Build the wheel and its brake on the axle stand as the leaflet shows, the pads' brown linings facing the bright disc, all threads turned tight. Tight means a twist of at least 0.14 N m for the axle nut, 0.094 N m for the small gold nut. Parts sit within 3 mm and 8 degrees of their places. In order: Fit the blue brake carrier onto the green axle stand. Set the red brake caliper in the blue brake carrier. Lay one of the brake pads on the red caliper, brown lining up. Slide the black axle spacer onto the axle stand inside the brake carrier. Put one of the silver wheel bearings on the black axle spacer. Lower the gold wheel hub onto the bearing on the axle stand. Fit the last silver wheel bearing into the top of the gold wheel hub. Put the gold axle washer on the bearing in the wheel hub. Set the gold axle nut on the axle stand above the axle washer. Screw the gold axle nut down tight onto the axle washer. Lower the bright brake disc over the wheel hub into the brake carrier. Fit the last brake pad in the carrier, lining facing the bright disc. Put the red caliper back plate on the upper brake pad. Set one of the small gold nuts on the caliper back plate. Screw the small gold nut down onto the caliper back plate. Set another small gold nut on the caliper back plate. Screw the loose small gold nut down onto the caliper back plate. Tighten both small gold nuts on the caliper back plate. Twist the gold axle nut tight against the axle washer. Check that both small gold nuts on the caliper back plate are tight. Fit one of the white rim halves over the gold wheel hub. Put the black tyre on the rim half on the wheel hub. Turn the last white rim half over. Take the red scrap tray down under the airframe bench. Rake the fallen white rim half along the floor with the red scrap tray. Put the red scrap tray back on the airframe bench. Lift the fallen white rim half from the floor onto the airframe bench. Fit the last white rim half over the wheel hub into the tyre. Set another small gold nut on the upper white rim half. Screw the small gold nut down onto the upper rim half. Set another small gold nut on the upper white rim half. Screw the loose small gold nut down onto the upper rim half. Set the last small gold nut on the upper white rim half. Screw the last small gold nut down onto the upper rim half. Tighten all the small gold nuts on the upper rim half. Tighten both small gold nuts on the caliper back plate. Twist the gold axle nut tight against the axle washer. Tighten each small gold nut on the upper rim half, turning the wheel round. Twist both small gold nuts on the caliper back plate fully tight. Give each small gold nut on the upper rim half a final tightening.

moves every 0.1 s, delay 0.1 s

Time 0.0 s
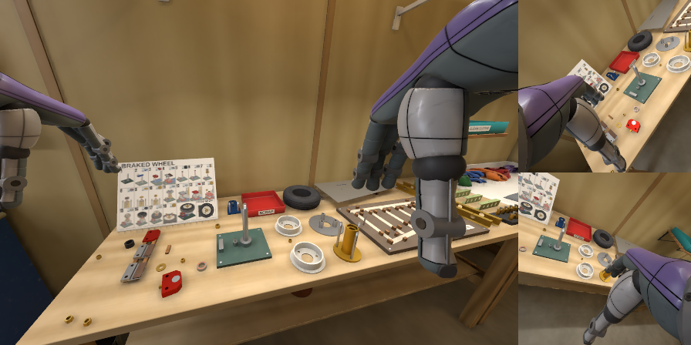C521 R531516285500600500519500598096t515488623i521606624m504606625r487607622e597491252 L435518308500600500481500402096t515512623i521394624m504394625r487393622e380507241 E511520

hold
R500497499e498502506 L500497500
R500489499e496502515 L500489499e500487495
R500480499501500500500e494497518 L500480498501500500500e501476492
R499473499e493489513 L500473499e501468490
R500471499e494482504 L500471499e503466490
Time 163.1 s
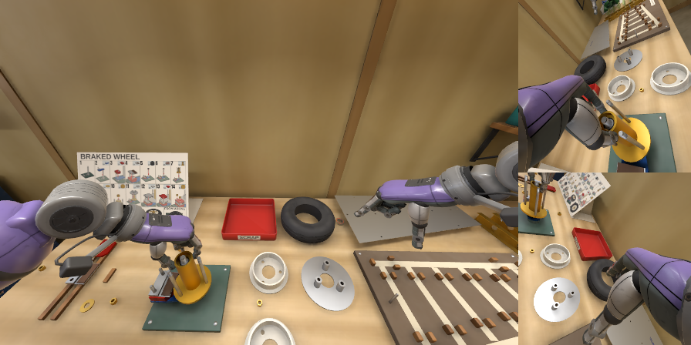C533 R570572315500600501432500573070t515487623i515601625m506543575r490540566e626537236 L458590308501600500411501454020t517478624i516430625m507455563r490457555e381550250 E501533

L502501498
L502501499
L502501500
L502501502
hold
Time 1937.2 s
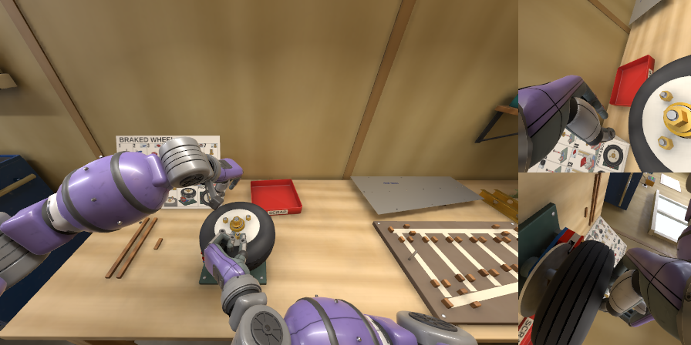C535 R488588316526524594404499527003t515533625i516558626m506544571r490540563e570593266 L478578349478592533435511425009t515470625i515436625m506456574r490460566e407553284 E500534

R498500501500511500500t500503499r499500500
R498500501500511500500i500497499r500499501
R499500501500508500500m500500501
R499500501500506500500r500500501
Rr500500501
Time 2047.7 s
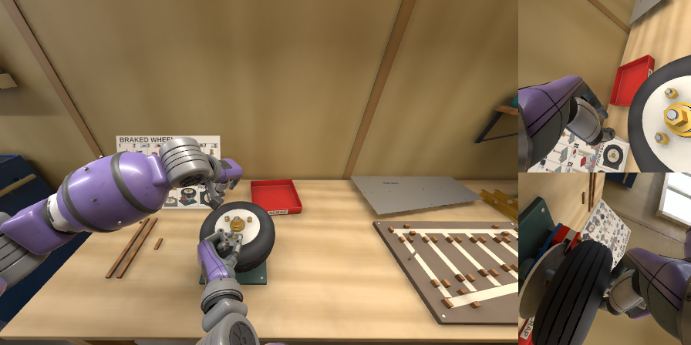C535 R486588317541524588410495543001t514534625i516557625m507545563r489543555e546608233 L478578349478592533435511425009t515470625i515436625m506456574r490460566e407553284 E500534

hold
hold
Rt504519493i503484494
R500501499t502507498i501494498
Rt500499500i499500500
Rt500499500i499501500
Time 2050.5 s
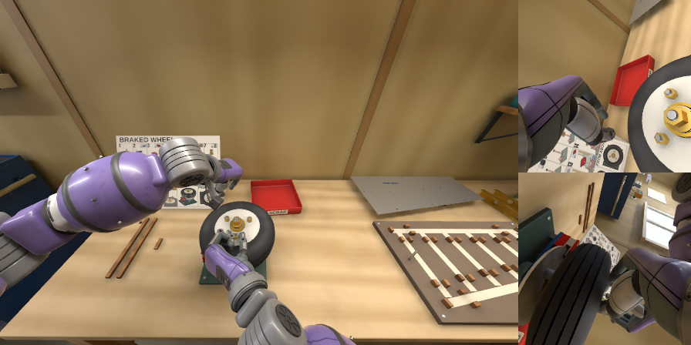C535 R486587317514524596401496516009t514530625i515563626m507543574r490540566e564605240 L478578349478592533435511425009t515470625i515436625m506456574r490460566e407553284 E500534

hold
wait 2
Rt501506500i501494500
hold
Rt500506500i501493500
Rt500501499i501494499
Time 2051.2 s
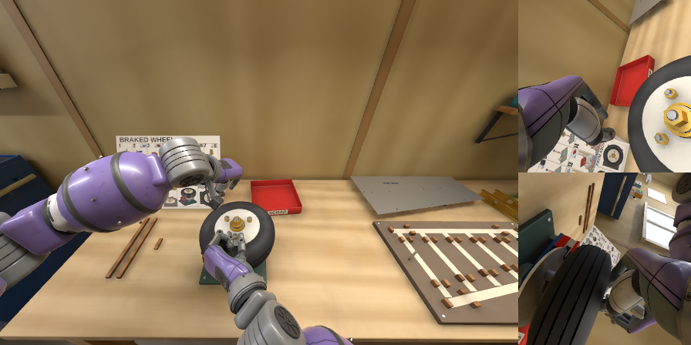C535 R486588316514524596401496516004t515532625i516559626m507543574r490540566e564605239 L478578349478592533435511425009t515470625i515436625m506456574r490460566e407553284 E500534

Rt500505498i500496498
Rt501510497i501493497m500500498r500500499
Rt501514496i501490496m500500497r500500497
Rm500500497
Ri502490497m500500497r500500497
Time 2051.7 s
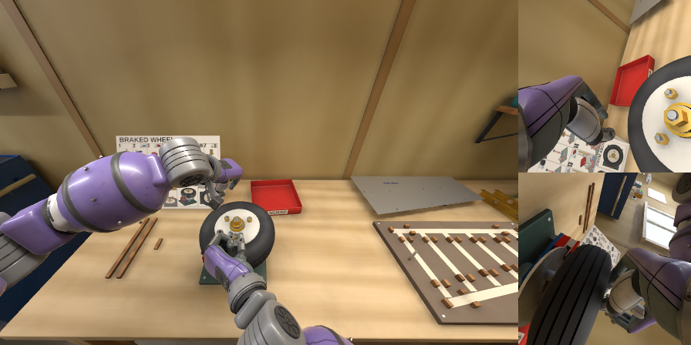C535 R486588316514524596401496516002t515534625i516557625m507543573r490540564e564605239 L478578349478592533435511425009t515470625i515436625m506456574r490460566e407553284 E500534

Rt501512497m500500497r500500497
Rm500500497
Rm500500497r500500497
hold
R499500500500501500500t502518494i502484494m500500497r500501498
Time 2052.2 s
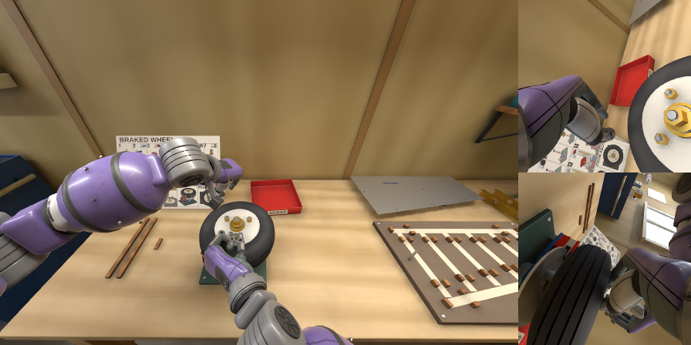C535 R486588316514524596401496516001t515534625i516557626m507544568r490540560e564605239 L478578349478592533435511425009t515470625i515436625m506456574r490460566e407553284 E500534

R499500500500502500500t503525490i504477489m500500497r500501498
R499500500500503500500t503526490i504477489m500500497
R499500500500506500500i505476489m500501498r500501499e489502497
R498500500500508500500t503526489m500501498r500501499
R498500500500510500500r500501499
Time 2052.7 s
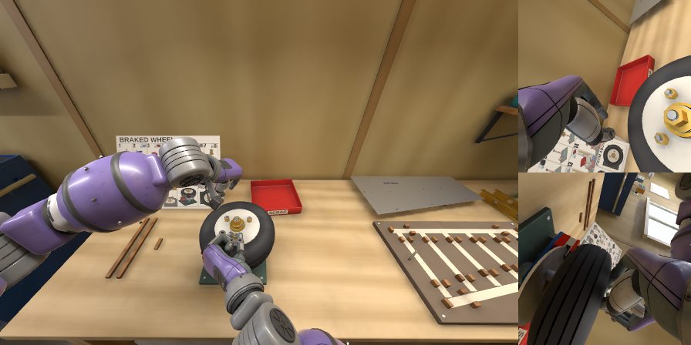C535 R486588316519524595402495521001t515534625i516556625m507544564r490542557e561606238 L478578349478592533435511425009t515470625i515436625m506456574r490460566e407553284 E500534

R498500500500511500500
R498500501500511500500
R498500501500510500500
R498500501500509500500
R499500500500508500500
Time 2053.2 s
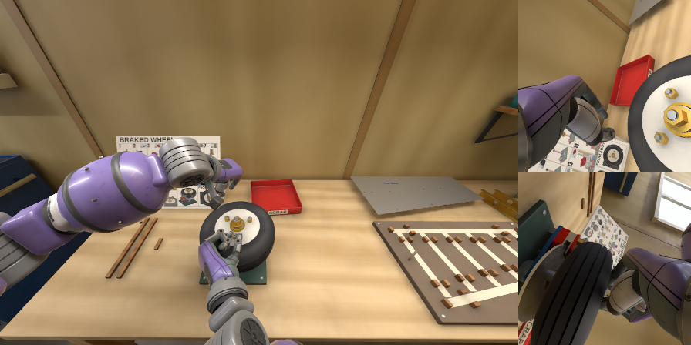C535 R486588317536524590408495538001t514534625i516556625m507545563r490543556e550608234 L478578349478592533435511425009t515470625i515436625m506456574r490460566e407553284 E500534

R500499500500505500500
R500500500500503500500
hold
hold
hold
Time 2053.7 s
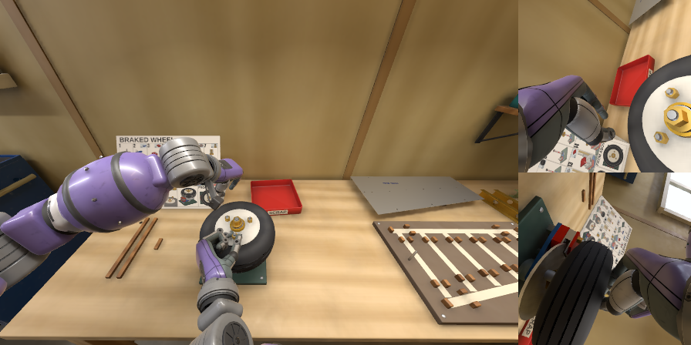C535 R485588317543524587411495545002t514534625i516556625m507545563r490543556e545608233 L478578349478592533435511425009t515470625i515436625m506456574r490460566e407553284 E500534

hold
hold
R501499500
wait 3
R501500500500502500500
R500500500500504500500
R500500500500506500500t505527489r500501500e490500502
R500499500500507500500e490499506
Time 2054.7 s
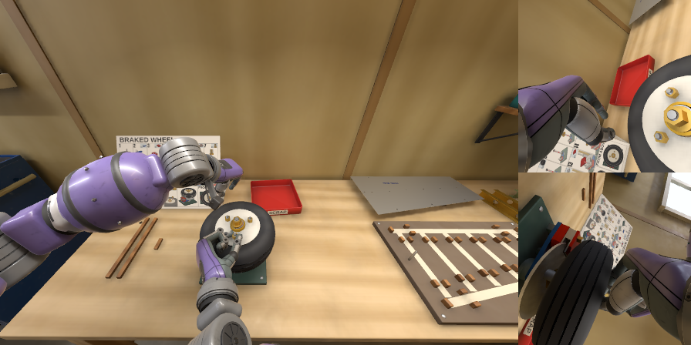C535 R485588317544524586412495547002t514534625i516556625m507545563r490543556e543608232 L478578349478592533435511425009t515470625i515436625m506456574r490460566e407553284 E500534

R500499500500506500500e493498508
R500499500500505500500
Ri504478490e497499505
hold
hold
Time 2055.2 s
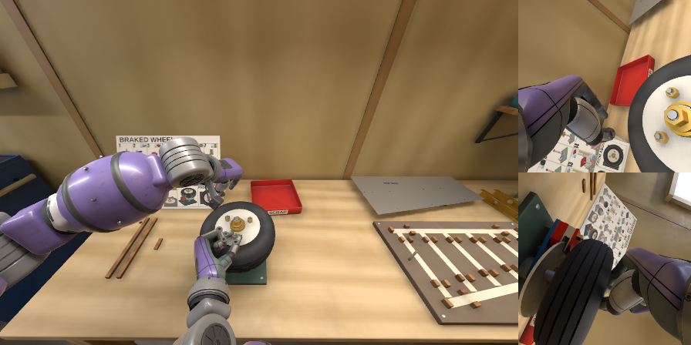C535 R485588317551524582416495554002t515534625i516556625m507545563r490544556e541607235 L478578349478592533435511425009t515470625i515436625m506456574r490460566e407553284 E500534

hold
R500500500500502500500e499499503
R500500500500503500500e498498507
R500500500500505500500e496498509
R500500500500506499500e494498508
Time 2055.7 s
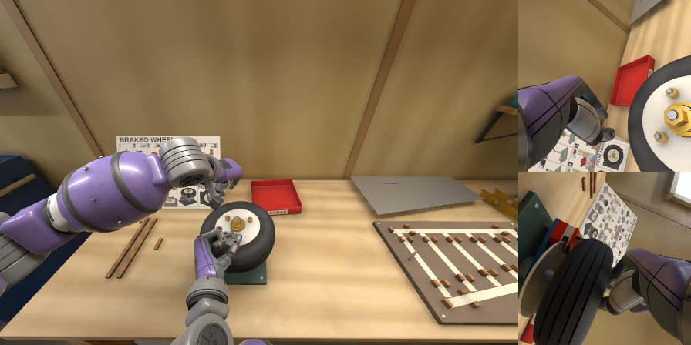C535 R485588317553524581417495556002t515534625i517556625m507545563r490544556e540607237 L478578349478592533435511425009t515470625i515436625m506456574r490460566e407553284 E500534

R500500500499505500500e494498508
R500500500499504500500
Re498499506
R501500500
hold
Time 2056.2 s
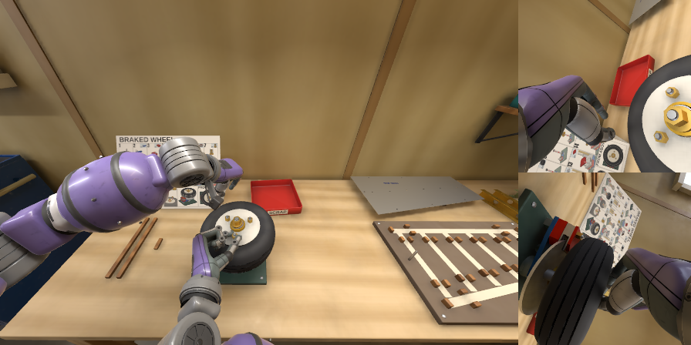C535 R485587317558525577421496561002t515534625i517556625m507545563r490544556e538606241 L478578349478592533435511425009t515470625i515436625m506456574r490460566e407553284 E500534

hold
Rt503521493i502482493
Rt501507498i500494498
Rt500499500i500501500e502498507
R501500501t500499500i500501500
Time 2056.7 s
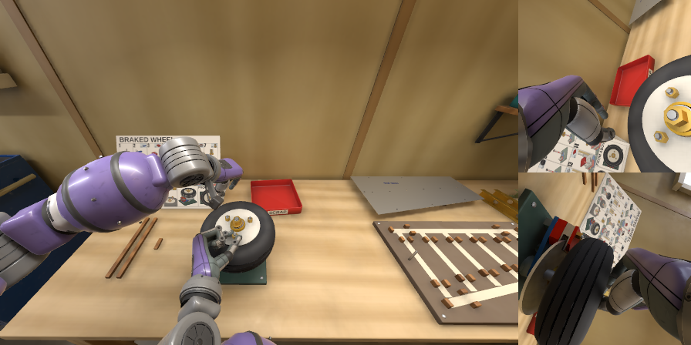C535 R485587317558525577421496561003t515533625i517557626m507545563r490544556e539606241 L478577349478592533435511425009t515470625i515436625m506456574r490460566e407553284 E500534

Rt500498500i500501500
Rt500498500i500501500
Rt500496499i499504499m500500502r500499501
Rt500498499i499504499m500499506r500498505
Ri499504499r500499505
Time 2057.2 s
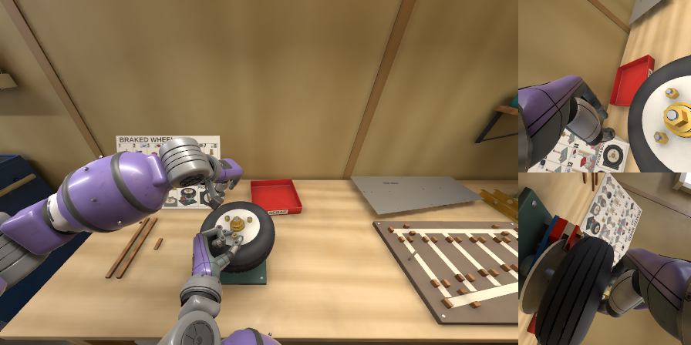C535 R485587317559525577421496561009t515529625i517561625m507545564r490543557e539605243 L478578349478592533435511425009t515470625i515436625m506456574r490460566e407553284 E500534

Rt500501500i499501500m500500503r500499505
Rm500498504r500499505
Re502499504
Rm500499503r500499503e503499508
R500499499m499501502e503498509
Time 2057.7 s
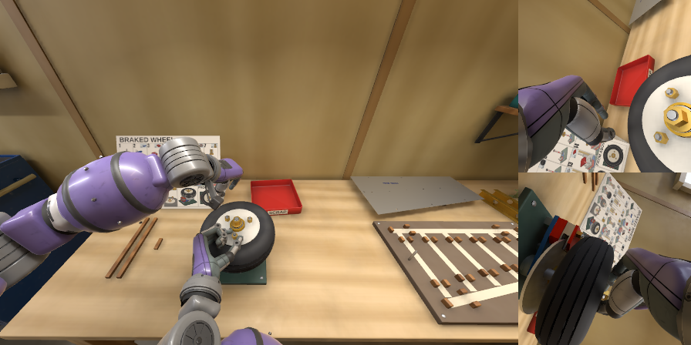C535 R485587317559525577421496561008t515530624i516564625m507542571r490541565e540605244 L478578349478592533435511425009t515470625i515436625m506456574r490460566e407553284 E500534

Re503498508
Rm500501502
hold
hold
hold
R500501500500495500500
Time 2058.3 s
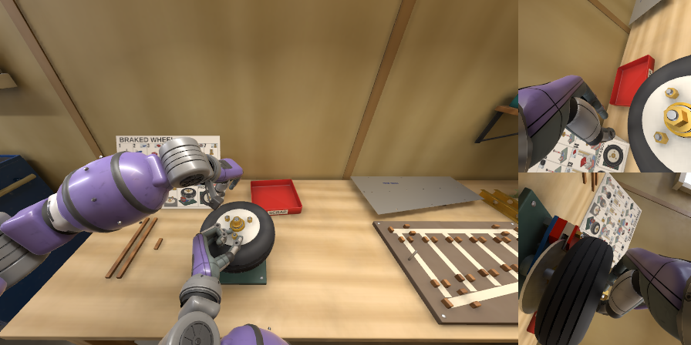C535 R485587317559525577421496561009t515530624i516563625m507543574r490540566e541605247 L478578349478592533435511425009t515470625i515436625m506456574r490460566e407553284 E500534

R500501500500489500500
R502501500500481500500
R504500499500477500500e548496510
R505500498501479500500
R503499498500485500500
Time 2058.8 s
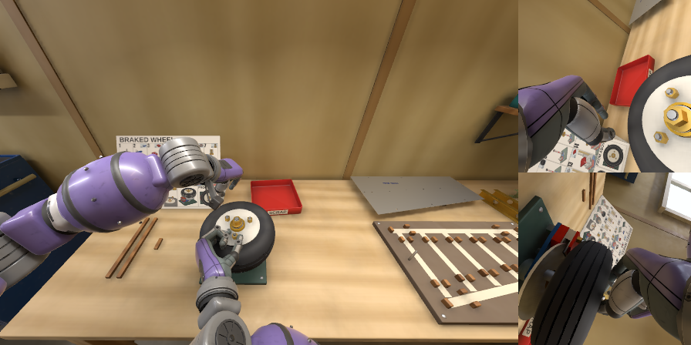C535 R485588317539525589409496541009t515530624i516563625m507543574r490540566e554604249 L478578349478592533435511425009t515470625i515436625m506456574r490460566e407553284 E500534

R501500499500492500500
R500500500500497500500
hold
hold
Rt500503500i500498500
Rt500505500i500496500
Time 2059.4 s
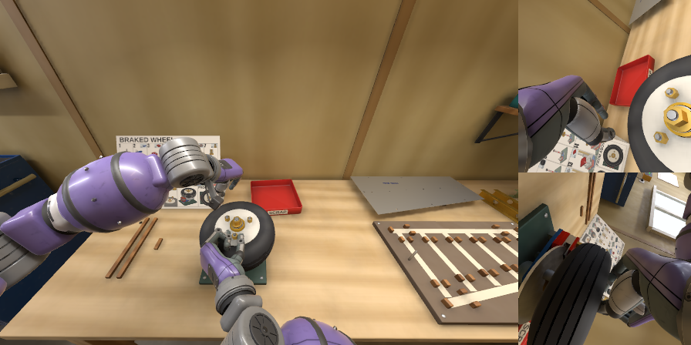C535 R485587317526524593404496528008t515530624i516563625m507543574r490540566e563602250 L478578349478592533435511425009t515470625i515436625m506456574r490460566e407553284 E500534

Ri500496500
Rt499500500i500496500
Ri500496500
Ri501495500
Rt500503499i500498499
